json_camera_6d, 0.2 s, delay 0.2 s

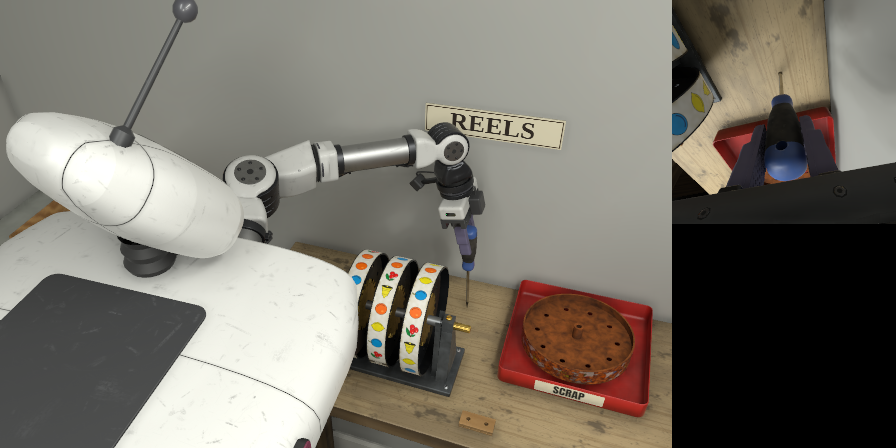R 262 37 1303, 27 81 52, 39 -58 71, 32. Base. Camera 1009, -6 -79 -60
{"arm": {"position": [0.262, 0.037, 1.303], "rotation": [-0.882, -0.005, 0.471, 0.385, -0.584, 0.715], "gripper": 0.032}, "base": [0.000, 0.000, 0.000]}

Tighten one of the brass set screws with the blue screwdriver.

{"arm": {"position": [0.265, 0.041, 1.306], "rotation": [-0.921, -0.183, 0.345, 0.384, -0.583, 0.716], "gripper": 0.026}, "base": [0.000, 0.000, 0.000]}
